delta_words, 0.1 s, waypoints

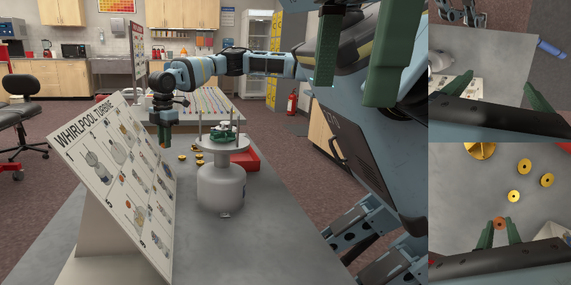R -167 312 898, 0 100 0, 70 0 -72, 26. L 123 27 260, 0 100 0, -4 0 -100, 110. Base. Camera 375, 0 32 95, 100 -1 0

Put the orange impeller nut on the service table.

R down 35 cw 5 close 9 L down 1 B500501500
